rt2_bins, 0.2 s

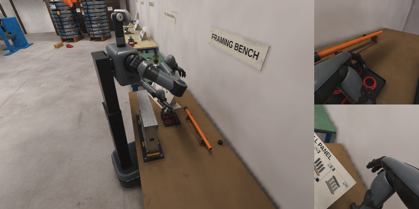R 482 -72 356, 2 -1 -100, 96 27 1, 96, tips 16 -18 119, 30 111 121, 6 112 122, -18 111 118. L 317 -180 65, -45 -41 -79, -69 72 2, 29, tips 17 -15 108, 27 -78 109, 6 -44 75, -13 -40 66. Base. Camera -252 -1154 984, 36 74 -57, 89 -46 -3

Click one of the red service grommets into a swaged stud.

0 128 128 128 128 128 128 0 128 128 128 128 128 128 128 128 128 128 128 128 127 114 115 139 131 127 177 128 128 128 128 128 128 128 128 128 128 128 128 128 128 128
